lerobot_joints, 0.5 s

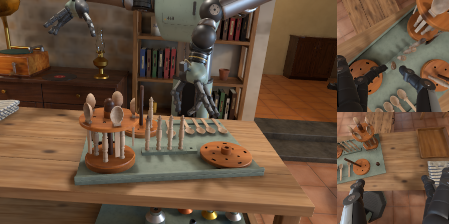R joints 102 79 -80 128 -73 0 -152, 523 -301 355, 52 25 -81, 42 -91 -1, 126, tips 0 -76 145, 23 103 129, 0 74 147, -23 103 129. L joints 108 41 -124 102 -51 -9 -133, 626 222 168, 37 -6 -93, -21 -98 -2, 27, tips 0 23 145, 23 -101 131, 0 -21 147, -23 -101 131. Torso joints 826. Base. Camera 1376 484 451, -86 -36 -35, -41 91 6
{"right_j1.pos": 101.9, "right_j2.pos": 78.7, "right_j3.pos": -79.8, "right_j4.pos": 128.1, "right_j5.pos": -73.5, "right_j6.pos": 0.1, "right_j7.pos": -152.4, "right_grip.pos": 100, "right_thumb_x.pos": 0.0, "right_thumb_y.pos": -75.5, "right_thumb_z.pos": 145.0, "right_index_x.pos": 23.0, "right_index_y.pos": 102.5, "right_index_z.pos": 129.2, "right_middle_x.pos": 0.0, "right_middle_y.pos": 73.6, "right_middle_z.pos": 146.7, "right_ring_x.pos": -23.0, "right_ring_y.pos": 102.5, "right_ring_z.pos": 129.2, "left_j1.pos": 107.8, "left_j2.pos": 40.6, "left_j3.pos": -124.0, "left_j4.pos": 102.0, "left_j5.pos": -51.4, "left_j6.pos": -8.6, "left_j7.pos": -132.9, "left_grip.pos": 21, "left_thumb_x.pos": 0.0, "left_thumb_y.pos": 23.2, "left_thumb_z.pos": 145.1, "left_index_x.pos": 23.0, "left_index_y.pos": -101.2, "left_index_z.pos": 130.5, "left_middle_x.pos": 0.0, "left_middle_y.pos": -21.5, "left_middle_z.pos": 146.6, "left_ring_x.pos": -23.0, "left_ring_y.pos": -100.9, "left_ring_z.pos": 130.8, "t1.pos": 825.8, "forward.pos": 0.0, "left.pos": 0.0, "turn_left.pos": 0.0}

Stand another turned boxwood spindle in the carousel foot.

{"right_j1.pos": 101.9, "right_j2.pos": 78.6, "right_j3.pos": -79.8, "right_j4.pos": 128.0, "right_j5.pos": -73.4, "right_j6.pos": 0.1, "right_j7.pos": -152.5, "right_grip.pos": 100, "right_thumb_x.pos": 0.0, "right_thumb_y.pos": -75.3, "right_thumb_z.pos": 145.1, "right_index_x.pos": 23.0, "right_index_y.pos": 102.2, "right_index_z.pos": 129.4, "right_middle_x.pos": 0.0, "right_middle_y.pos": 73.6, "right_middle_z.pos": 146.8, "right_ring_x.pos": -23.0, "right_ring_y.pos": 102.2, "right_ring_z.pos": 129.4, "left_j1.pos": 105.4, "left_j2.pos": 39.9, "left_j3.pos": -124.2, "left_j4.pos": 100.7, "left_j5.pos": -49.7, "left_j6.pos": -10.0, "left_j7.pos": -133.4, "left_grip.pos": 21, "left_thumb_x.pos": 0.0, "left_thumb_y.pos": 23.3, "left_thumb_z.pos": 145.0, "left_index_x.pos": 23.0, "left_index_y.pos": -102.9, "left_index_z.pos": 129.4, "left_middle_x.pos": 0.0, "left_middle_y.pos": -21.8, "left_middle_z.pos": 146.5, "left_ring_x.pos": -23.0, "left_ring_y.pos": -102.9, "left_ring_z.pos": 129.4, "t1.pos": 825.7, "forward.pos": 0.0, "left.pos": 0.0, "turn_left.pos": 0.0}
